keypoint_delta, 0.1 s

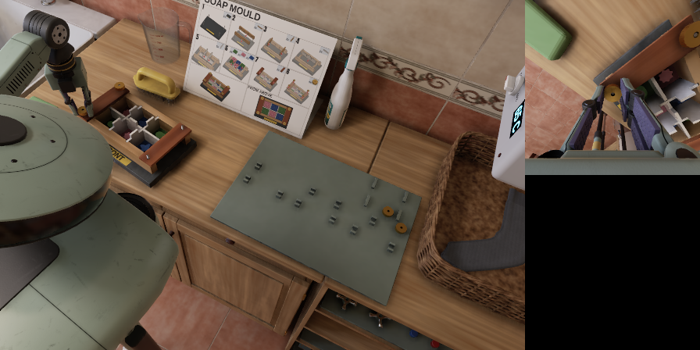R -438 811 757, 0 100 0, 96 0 27, 25. Base. Camera 911, 6 82 57, 100 -7 0

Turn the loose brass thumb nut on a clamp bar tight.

R500500500524500516476500484 B500500500
